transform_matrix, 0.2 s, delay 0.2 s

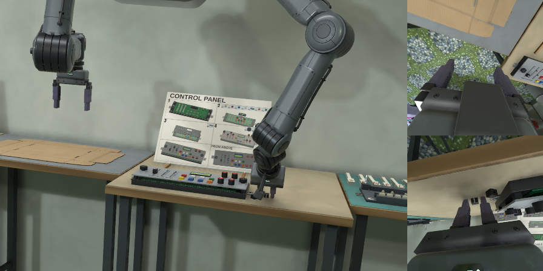R 108 -367 21, 70 -8 -71, 12 99 0, 26. L 253 300 215, 0 0 -100, 0 -100 0, 94. Base. Camera -1247 -235 401, 99 5 -16, 7 -99 8
right matrix: -0.704 0.117 0.700 0.108 0.080 0.993 -0.085 -0.367 -0.705 -0.003 -0.709 0.021; gripper: 0.026
left matrix: 1.000 0.000 0.000 0.253 0.000 -1.000 0.000 0.300 0.000 0.000 -1.000 0.215; gripper: 0.094
base: 0.000 0.000 0.000

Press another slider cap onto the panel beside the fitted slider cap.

right matrix: -0.705 0.117 0.699 0.109 0.080 0.993 -0.085 -0.367 -0.704 -0.004 -0.710 0.020; gripper: 0.000
